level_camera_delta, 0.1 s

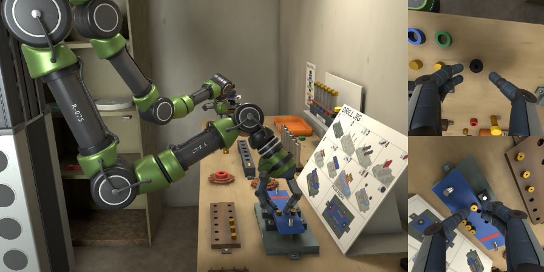R 168 449 851, 5 100 1, -88 4 47, 20, tips 0 -20 146, 12 18 146, -12 17 147. L 61 473 1645, 1 100 0, 0 0 100, 45, tips 0 32 145, 12 -31 147, -12 -31 147. Base. Camera 531, -1 29 96, 100 4 0

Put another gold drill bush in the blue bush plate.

R498485501500500501501t500500500i500500500m500500500 L500500500500500500501t500500500i500500500m500500500 B500500500
